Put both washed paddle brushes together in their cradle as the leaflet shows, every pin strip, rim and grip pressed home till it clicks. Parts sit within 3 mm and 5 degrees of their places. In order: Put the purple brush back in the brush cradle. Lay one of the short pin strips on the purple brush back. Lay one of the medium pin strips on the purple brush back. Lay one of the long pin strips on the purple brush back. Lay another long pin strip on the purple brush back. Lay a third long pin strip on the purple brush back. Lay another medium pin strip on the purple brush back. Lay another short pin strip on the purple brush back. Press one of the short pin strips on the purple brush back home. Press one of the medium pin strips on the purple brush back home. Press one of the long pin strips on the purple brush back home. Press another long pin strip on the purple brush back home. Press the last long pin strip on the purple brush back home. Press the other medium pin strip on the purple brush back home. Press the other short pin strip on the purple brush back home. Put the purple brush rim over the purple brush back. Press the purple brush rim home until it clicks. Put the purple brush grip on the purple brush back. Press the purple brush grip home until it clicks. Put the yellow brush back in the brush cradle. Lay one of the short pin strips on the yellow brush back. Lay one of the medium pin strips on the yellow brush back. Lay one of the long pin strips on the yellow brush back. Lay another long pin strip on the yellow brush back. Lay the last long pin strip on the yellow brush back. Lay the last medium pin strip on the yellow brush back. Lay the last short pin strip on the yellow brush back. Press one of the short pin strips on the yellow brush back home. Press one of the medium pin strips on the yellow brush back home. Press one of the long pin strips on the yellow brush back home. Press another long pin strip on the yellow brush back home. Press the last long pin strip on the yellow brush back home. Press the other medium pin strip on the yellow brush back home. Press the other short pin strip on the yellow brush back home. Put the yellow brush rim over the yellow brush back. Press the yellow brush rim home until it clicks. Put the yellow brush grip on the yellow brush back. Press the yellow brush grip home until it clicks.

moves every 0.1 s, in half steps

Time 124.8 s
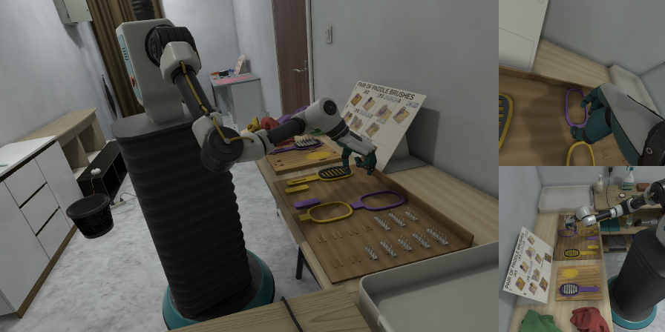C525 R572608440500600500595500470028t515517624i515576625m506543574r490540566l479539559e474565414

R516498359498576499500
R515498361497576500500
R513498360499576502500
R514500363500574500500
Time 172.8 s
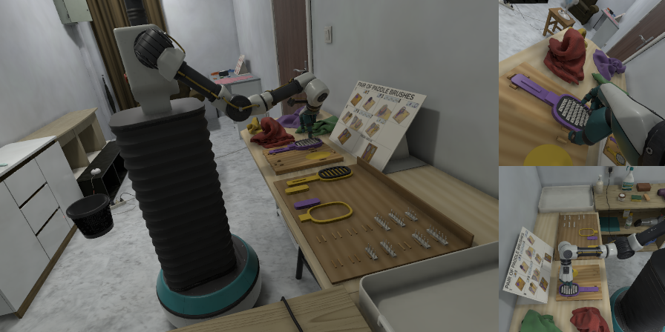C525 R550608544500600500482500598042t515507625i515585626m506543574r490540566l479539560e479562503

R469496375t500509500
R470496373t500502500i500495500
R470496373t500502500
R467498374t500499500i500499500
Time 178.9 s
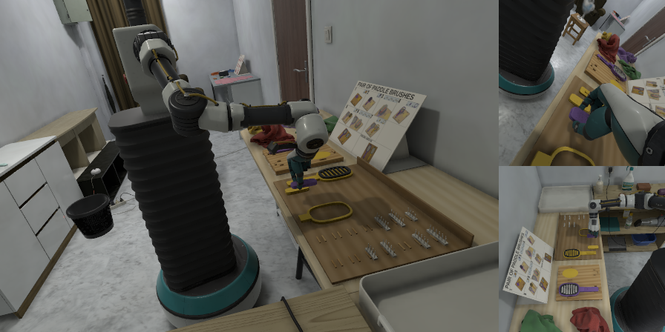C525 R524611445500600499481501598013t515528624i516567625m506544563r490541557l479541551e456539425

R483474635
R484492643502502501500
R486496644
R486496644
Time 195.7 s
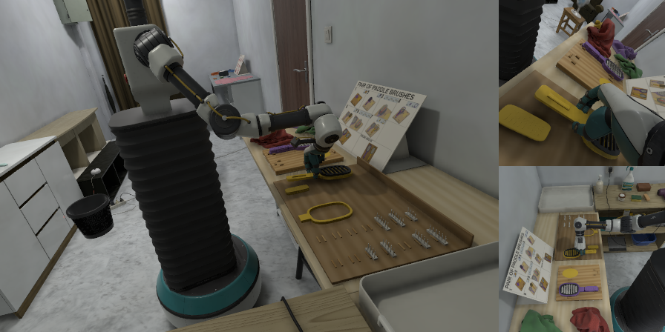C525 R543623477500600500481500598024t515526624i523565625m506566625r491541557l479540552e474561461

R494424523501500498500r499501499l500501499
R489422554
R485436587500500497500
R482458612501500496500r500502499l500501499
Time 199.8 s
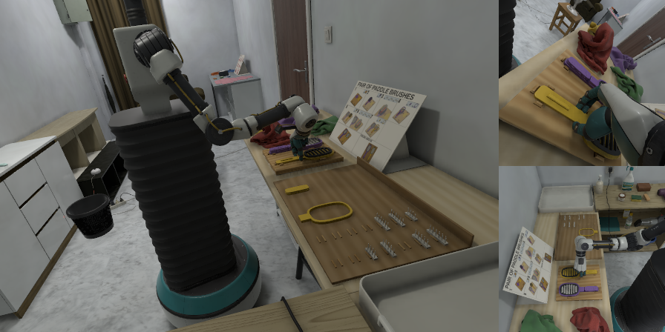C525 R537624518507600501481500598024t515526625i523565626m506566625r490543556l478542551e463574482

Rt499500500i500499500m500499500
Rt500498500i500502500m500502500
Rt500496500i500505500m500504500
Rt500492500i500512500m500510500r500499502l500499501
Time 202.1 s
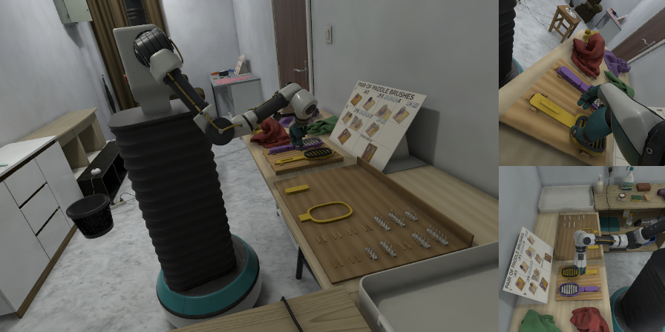C525 R537611518507600501481500598043t515518625i524576626m506576625r490540566l479539560e464573479

hold
hold
hold
Ri500502500
Rt500493501i498509502m499490495
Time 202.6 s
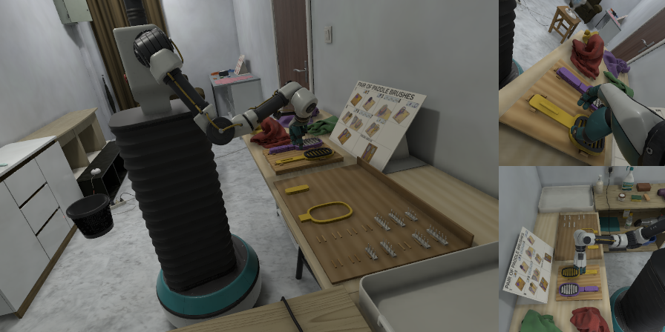C525 R537610518507600501481500598043t515518625i524576626m506576625r490540566l479539560e465573479

Rt500483501i495520501m498477480
Rt501475499i493525498m499470461
Rt501477497i494520496m501480457
Rm501491474
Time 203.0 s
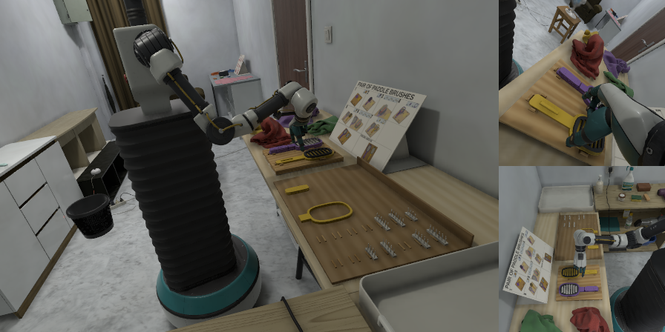C525 R537610518507600501481500598064t515494625i517602625m505545587r490540566l479539560e465573479

Ri498504499m501499489
Rm500500496
hold
Rm500500498 B500499501
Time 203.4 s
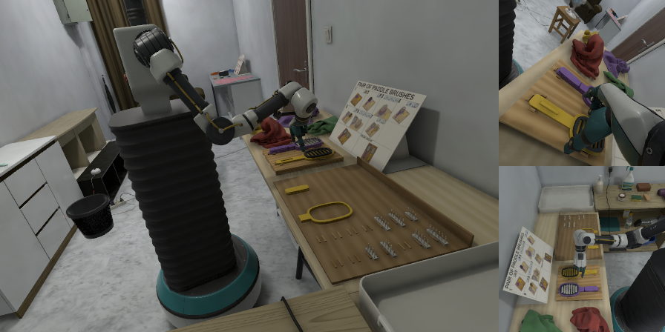C525 R537610518507600501481500598071t515488623i515605624m506544576r490540566l479539560e465573479

B499494503
B498487506
B497480510
B497474513
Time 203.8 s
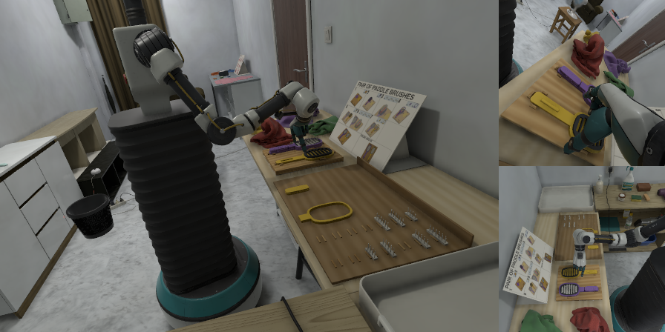C525 R538610516507600501480501598071t516488623i515604624m506544574r490540566l479539560e467573475

B496468516
B495462518
B494458520
B494454522
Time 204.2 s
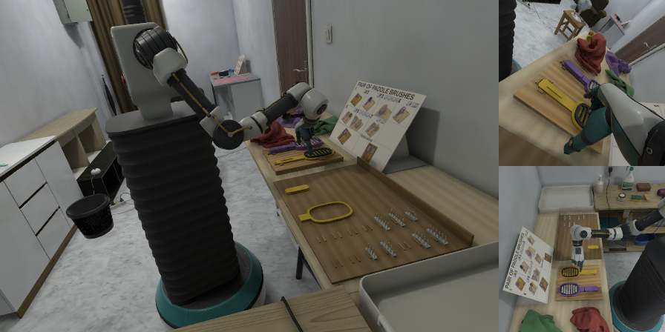C525 R543611508507600501474500597071t516488623i515604624m506544574r490540566l479539560e474573463

B494452524
B494451524
B494450525
B495451524
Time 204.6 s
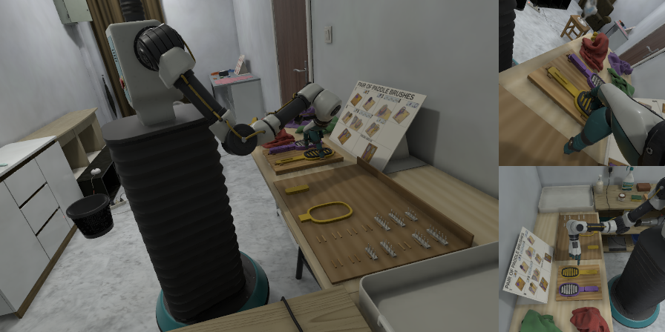C525 R550610497507600502468500595071t516488623i515604624m506544574r490540566l479539560e484573448

B495453523
B494455522
B494458521
B495462519
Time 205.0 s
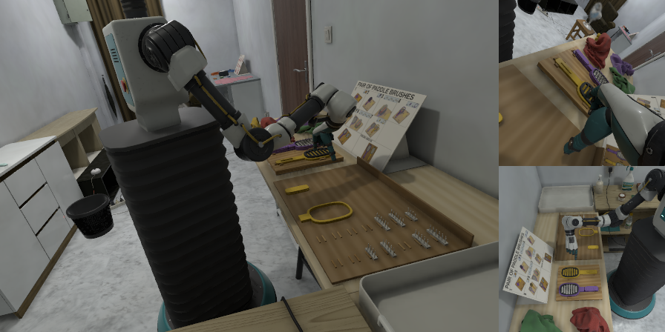C525 R556611489507600502462500593071t516488623i515604624m506544574r490540566l479539560e494573435

B496467516
B497473513
B497480510
B498487507
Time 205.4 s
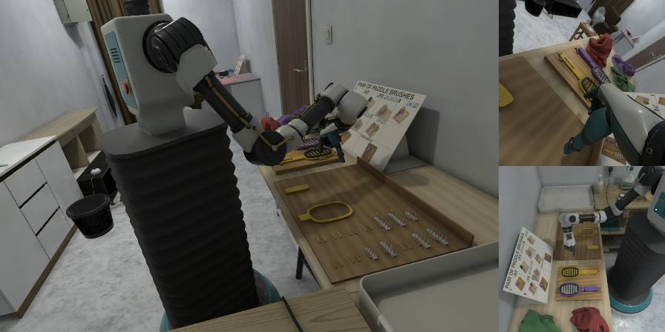C525 R562611483507600503458500591071t516488623i515604624m506544574r490540566l479539560e501573427

B499494503
hold
hold
hold
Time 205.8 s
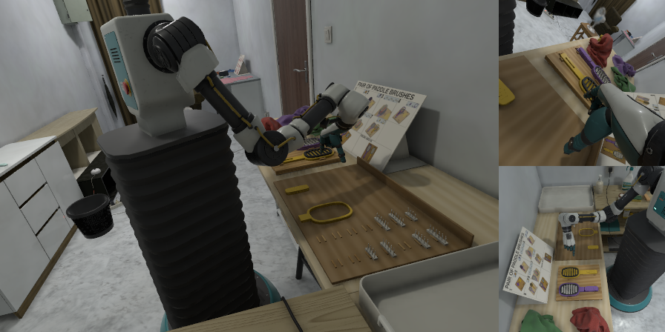C525 R562610483507600503457500590071t516488623i515604624m506544574r490540566l479539560e502573426

hold
hold
hold
hold
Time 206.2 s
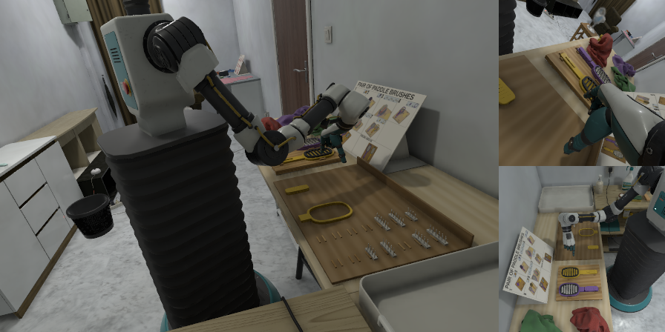C525 R562611482507600503457500590071t516488623i515604624m506544574r490540566l479539560e502573426

hold
hold
hold
hold
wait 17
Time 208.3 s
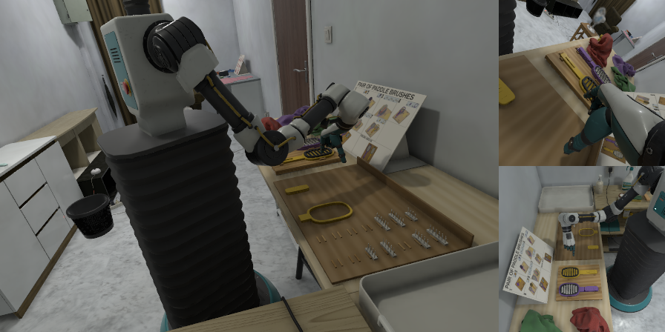C525 R562610482507600503457500590071t516488623i515604624m506544574r490540566l479539560e502573426

R499490494500508500500t500508501i500495501
R505486486500520500500t500517501i500488501
R508486474500534500500i500488501
R513488465500548500500t499513500i500492499
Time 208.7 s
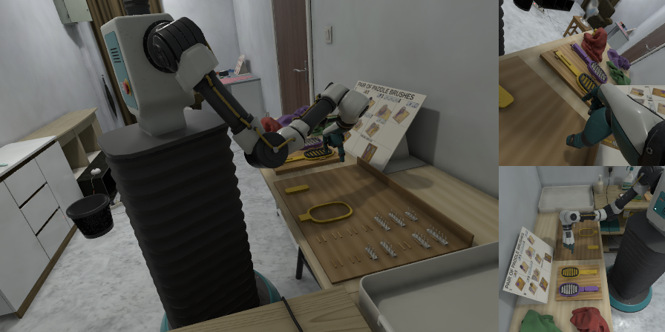C525 R563609480507600502469500595051t516502624i515592626m506544574r490540566l479539560e501573421

R517492451499564502500t499514500i500491499
R523494443499576502500t500508500i500489499
R525494437502586501500t500506500i500488500
R526494435502590501500t500503500i500494500
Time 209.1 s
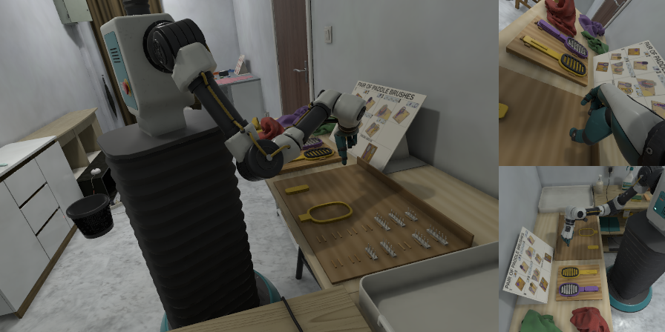C525 R568608468505600498520501598033t515513624i515580625m506544574r490540566l479539560e496573405

R529496432502594501500t500503500i500496500
R529498432500594500500t500503500
R529498432500592500500t500501500i500497500
R530498433500592500500t501509499i501489499m500500498r500500498l500500498
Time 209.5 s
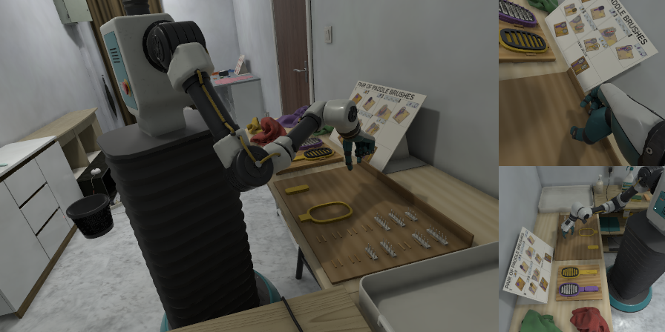C525 R574608455503600497571500571029t515516624i515576625m506544574r490540566l479539560e490573396

R530498430500594500500t500504500i500496500m500500499r499500500l501500500
R530498430500594500500t500499500i500503500m500500501r500500501l500500501
R530498430500594500500m500500501l500500501
R529500432500594500500
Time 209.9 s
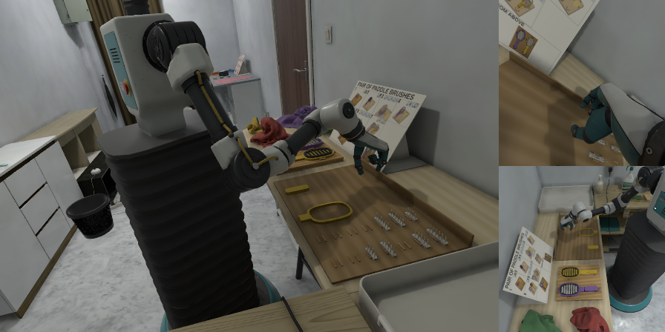C525 R581607439500600498600500505026t515518624i516575625m506544574r490540566l479539560e489574398

R529500432500594500500
R530500430500594500500
R530500430500596500500
R527504431500596500500
